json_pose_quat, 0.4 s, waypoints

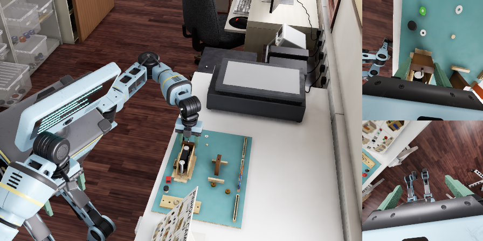R 340 -133 333, 0 0 -100, 0 -100 0, 110. L 323 495 78, 0 0 -100, 90 43 0, 55. Base. Camera 1047 -508 1257, -46 61 -65, 79 62 1
{"right": {"position": [0.340, -0.133, 0.333], "rotation": [0.000, -1.000, 0.000, 0.000], "gripper": 0.110}, "left": {"position": [0.323, 0.495, 0.078], "rotation": [0.001, -0.535, -0.845, 0.001], "gripper": 0.055}, "base": [0.000, 0.000, 0.000]}

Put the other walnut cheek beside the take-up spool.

{"left": {"position": [0.323, 0.495, 0.080], "rotation": [0.000, -0.535, -0.845, 0.000], "gripper": 0.070}}
